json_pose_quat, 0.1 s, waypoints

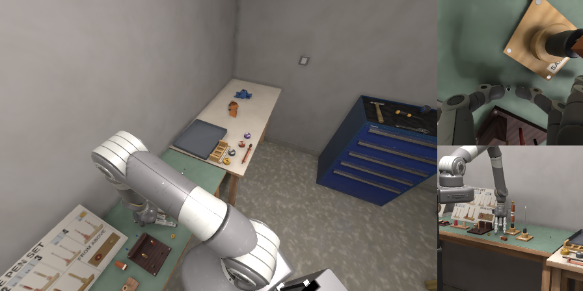R 473 274 872, 0 0 -100, -42 -91 0, 19, tips 0 -22 158, 30 125 157, 0 20 160, -30 125 157. Base. Camera 10 118 1834, 60 -33 -73, -48 -88 0
{"arm": {"position": [0.473, 0.274, 0.872], "rotation": [0.001, 0.976, -0.216, -0.001], "gripper": 0.019, "thumb": [0.000, -0.022, 0.158], "index": [0.030, 0.125, 0.157], "middle": [0.000, 0.020, 0.160], "ring": [-0.030, 0.125, 0.157]}, "base": [0.000, 0.000, 0.000]}

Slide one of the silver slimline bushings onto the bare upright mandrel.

{"arm": {"position": [0.473, 0.274, 0.862], "rotation": [0.002, 0.976, -0.218, -0.004], "thumb": [0.000, -0.022, 0.157]}, "base": [0.000, 0.000, 0.001]}
